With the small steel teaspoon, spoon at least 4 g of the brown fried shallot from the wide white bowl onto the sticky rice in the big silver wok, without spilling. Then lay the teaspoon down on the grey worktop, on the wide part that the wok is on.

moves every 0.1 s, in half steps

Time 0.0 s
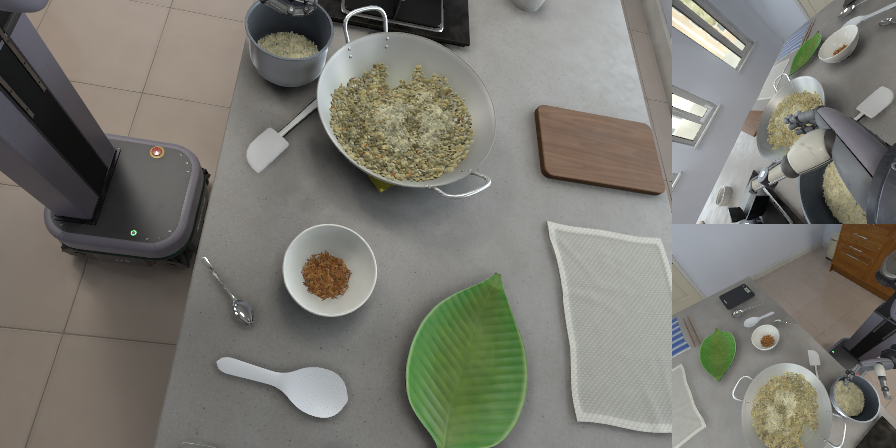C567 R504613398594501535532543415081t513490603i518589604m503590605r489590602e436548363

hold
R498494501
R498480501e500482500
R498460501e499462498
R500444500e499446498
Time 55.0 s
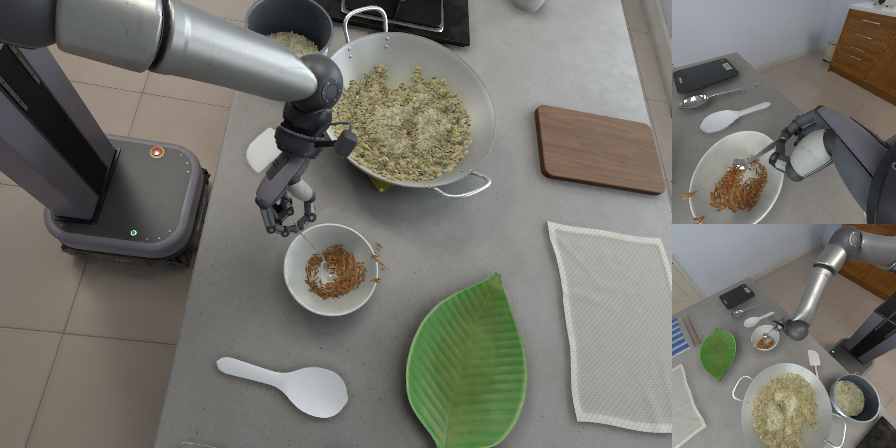C567 R508637299544573447412523458000t515532590i517542591m505538552r492537547e447566321

hold
hold
hold
hold
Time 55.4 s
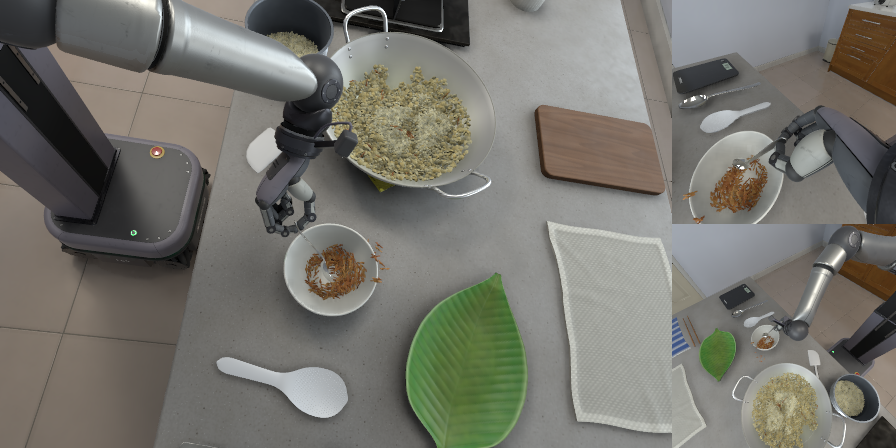C567 R508637299544573447412523458000t515532590i517542591m505538552r492537547e447566321

hold
hold
hold
hold
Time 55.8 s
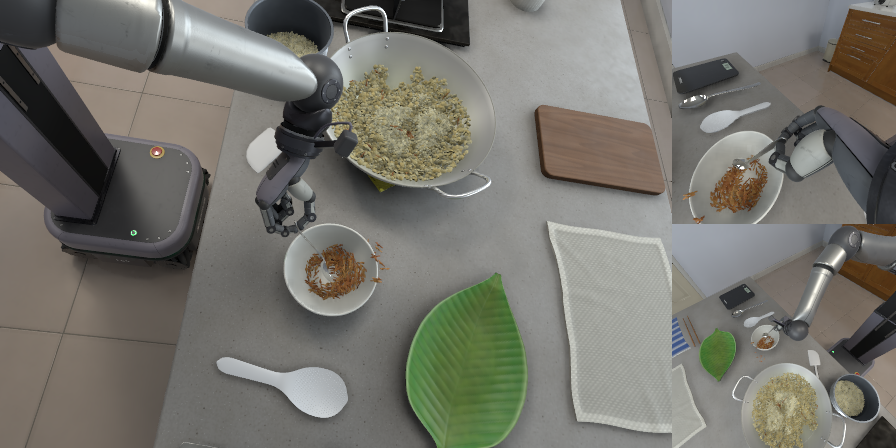C567 R508637299544573447412523458000t515532590i517542591m505538552r492537547e447566321

hold
hold
R490504516489506505500
R482512527479510512500
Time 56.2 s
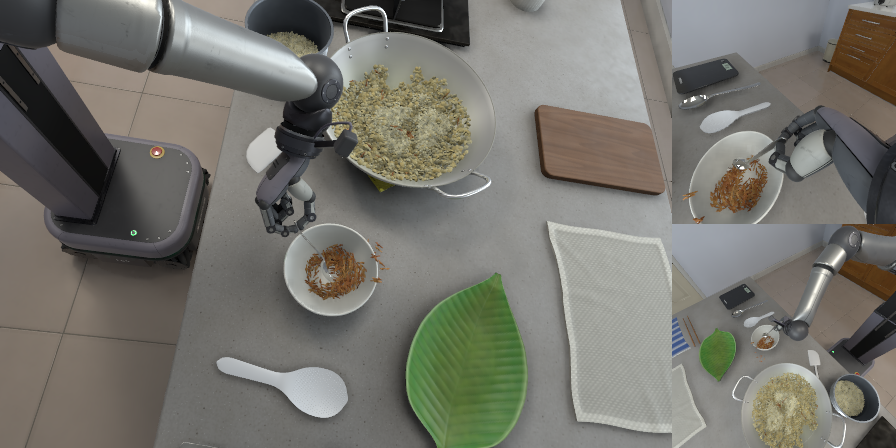C567 R508637300543572446412522459000t515532590i517542591m505538552r492537547e447566321

R475524539471516519500
R474532542468516520500
R476536532474514515500
R483536520
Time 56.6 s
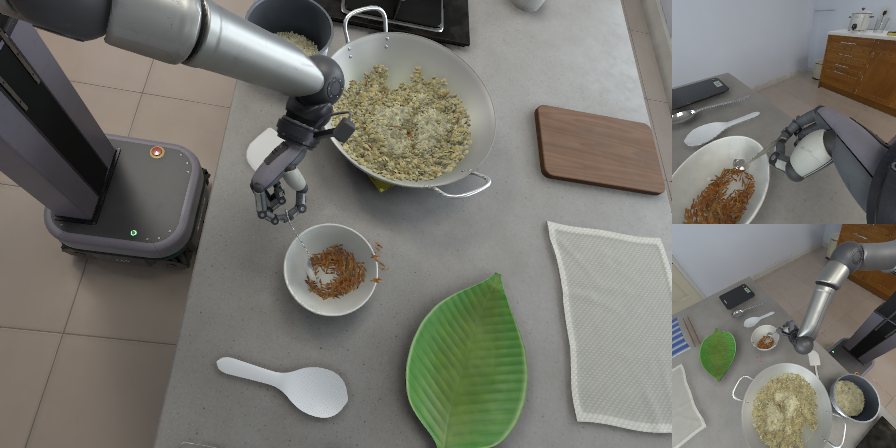C567 R503642305531566432407507464000t515532590i517542591m505538552r492537547e453572329

R498534514494508501500
R517530516502510495500
R534526524505514488500
R546520526506514484500
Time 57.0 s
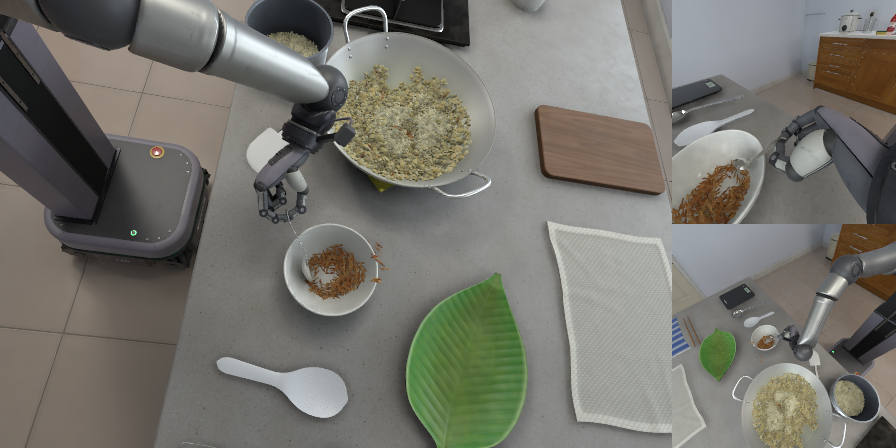C567 R504647306528565429405506468000t515532590i517542591m505538552r492537547e456578334

R551514526506514479500
R550510525505510478500
R544506521506510472500
R537504517507510468500
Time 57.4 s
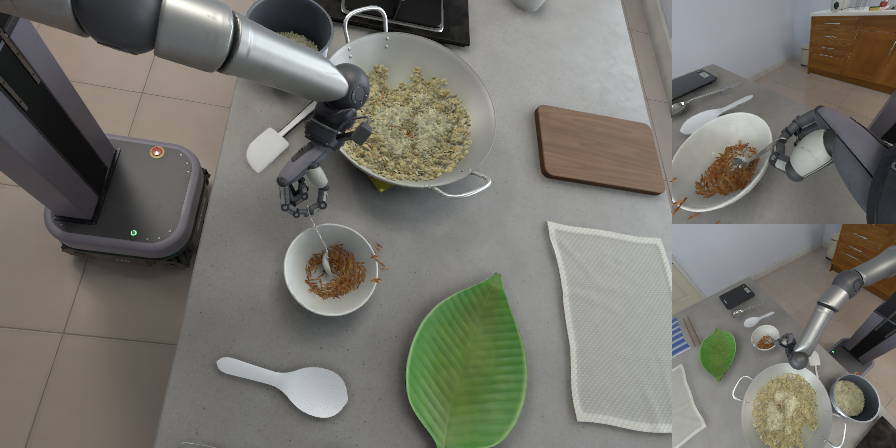C567 R513650311530564429405519476000t515532590i517542591m505538552r492537547e458586340

R523502511507510461500
R512502507510506457500
R501502502513504454500
R493504499515502453500
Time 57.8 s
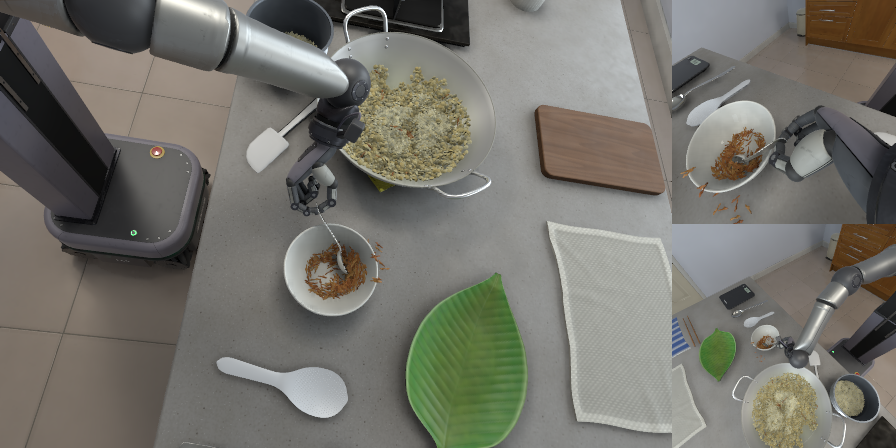C567 R517650312539560430409538481000t515532590i517542591m505538552r492537547e457582336

R491504500515502453500
R491504500515500453500
R491504500517502454500
R489504501518502455500
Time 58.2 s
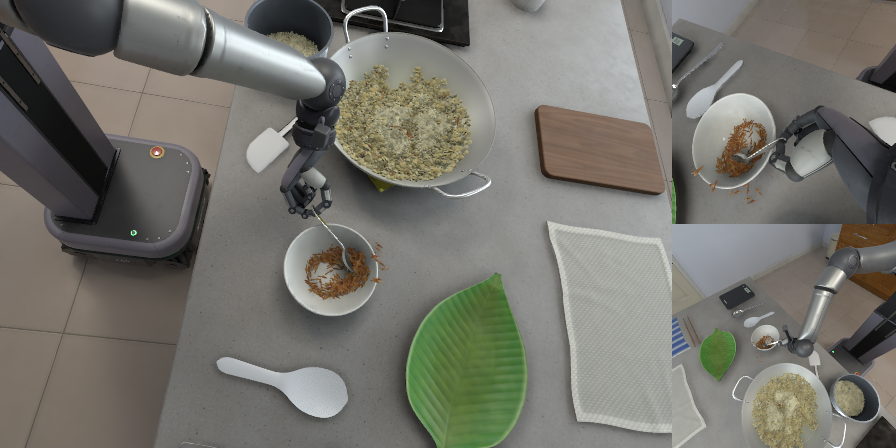C567 R516651311556552435425564487000t515532590i517542591m505538552r492537547e453574327

R491504500521504456500i501493495
R491504500522504458500t502508496
R494502501524506457500i501492495
R495500503524508457500t502509496
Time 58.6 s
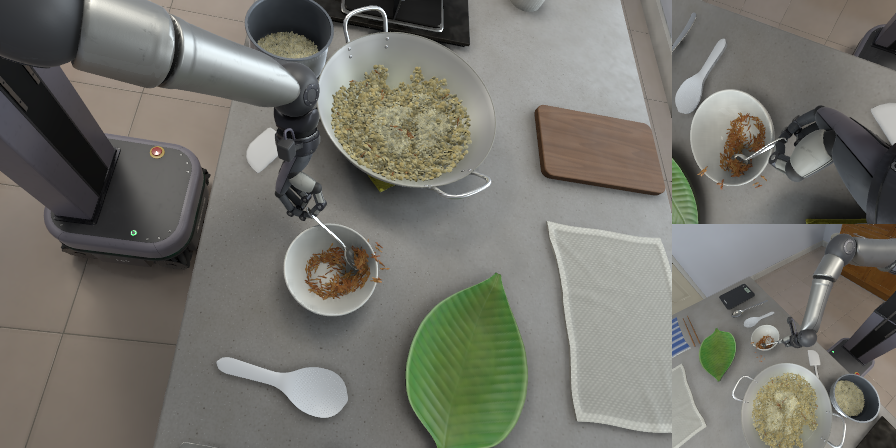C567 R515652311566545440442582498000t515532590i517542591m505538552r492537547e447570319

R493498504522510458500
R488498503519512457500t502509495i501492494
R488498503518512455500i502491494
R488498503516512455500t502510495
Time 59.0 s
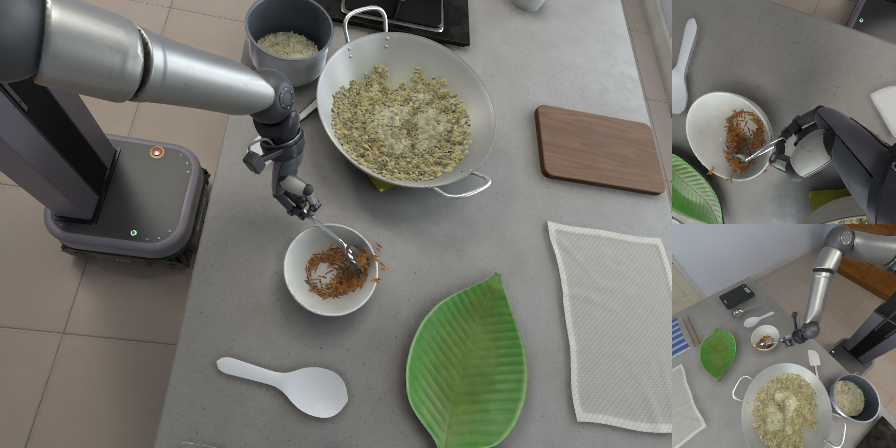C567 R514652311572535440464593511000t515532590i516542591m505538552r492537547e442568313

R487496502510510453500
R487494500504508454500
R487492500497506453500
R488490499491502453500
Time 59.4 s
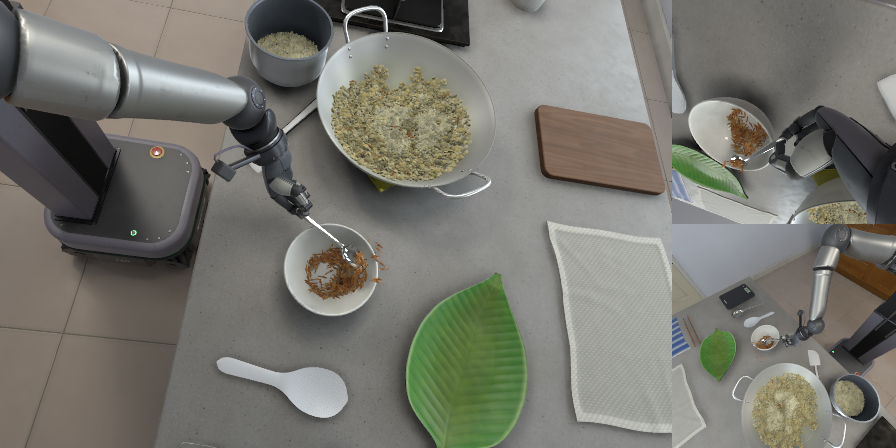C567 R513651311576519437489598516000t515532590i516542591m505538552r492537547e439569308

R490482498484500459500
R492478497482500467500
R495480498485500478500
hold
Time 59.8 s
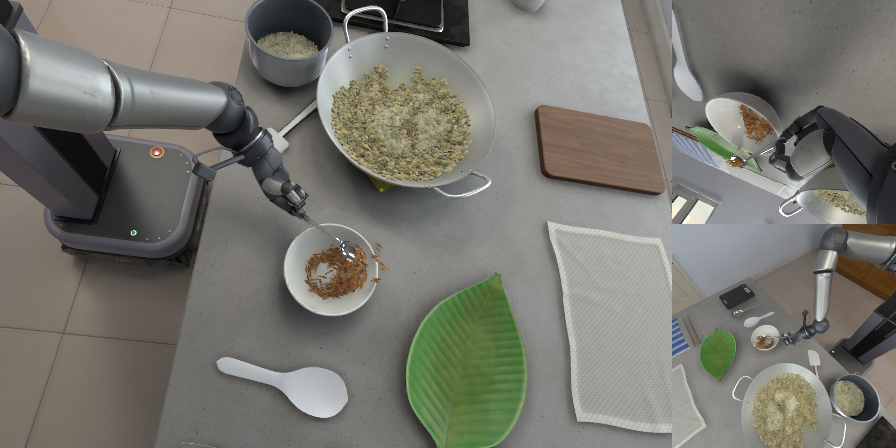C567 R512648310577500436507599508000t515532590i516542591m505538552r492537547e438572306

hold
hold
R498498501
hold
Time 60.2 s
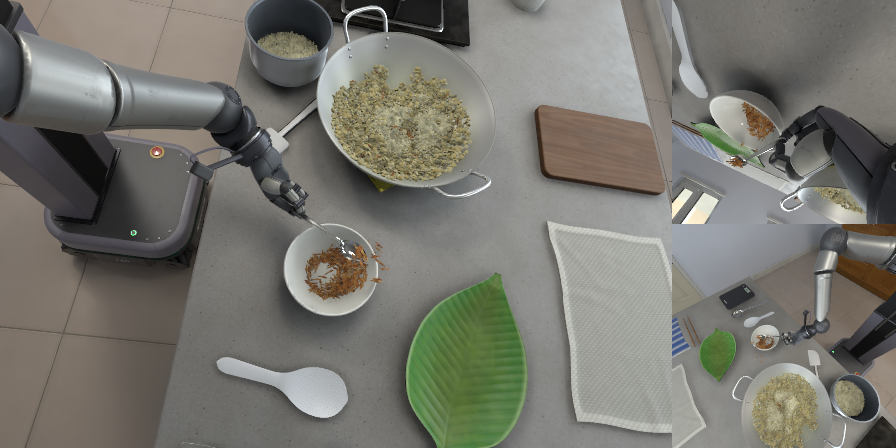C567 R511647310577496437510599506000t515532590i516542591m505538552r492537547e438572306

hold
hold
R498500501
hold
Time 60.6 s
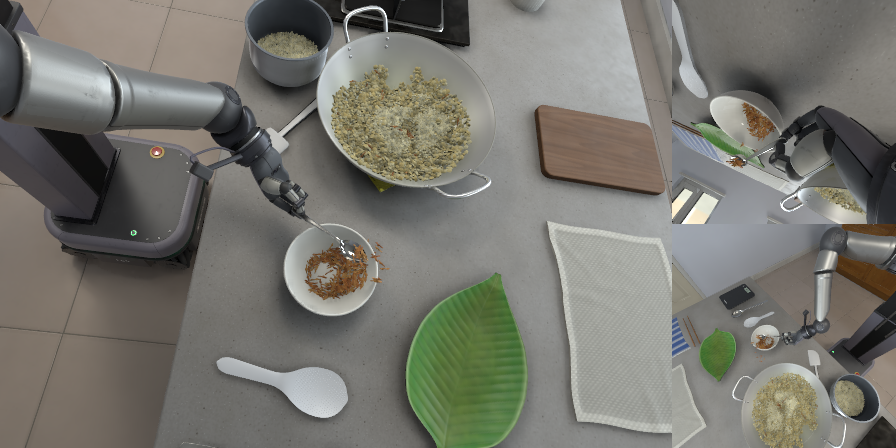C567 R511647310577496437510599506000t515532590i516542591m505538552r492537547e437572306

hold
R498498501
hold
hold
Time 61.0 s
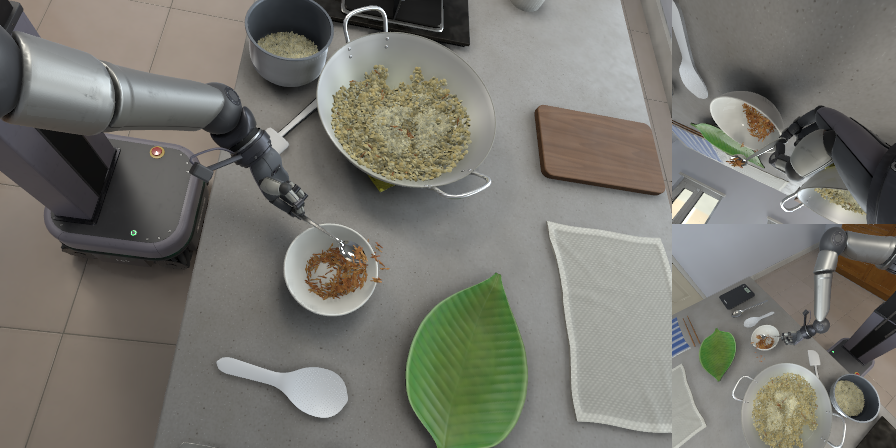C567 R511647310577496436510599506000t515532590i516542591m505538552r492537547e437572306

hold
hold
hold
hold
